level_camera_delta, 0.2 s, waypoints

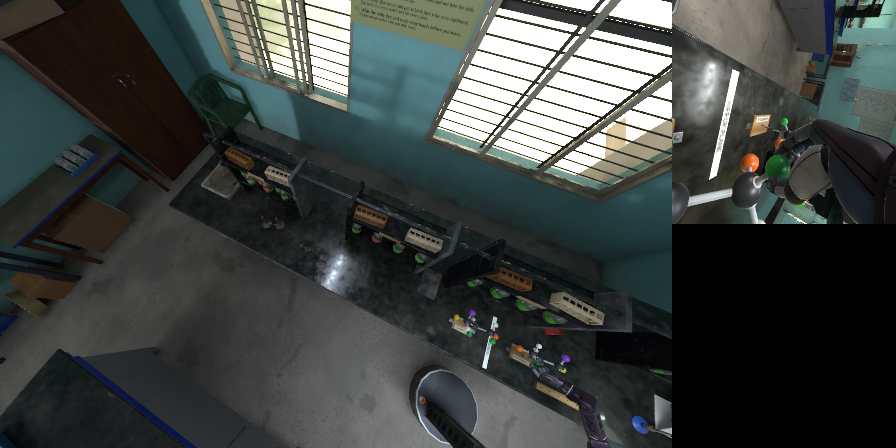R 1096 1456 -229, 7 59 80, -99 13 -1, 22, tips 13 22 104, 21 57 105, 5 57 105, -9 36 47, -18 35 43. Base. Camera 1694, -1 92 39, 100 1 0

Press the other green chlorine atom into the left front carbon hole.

R499500499500500500485t501517495i498488497m500491497 B500500500
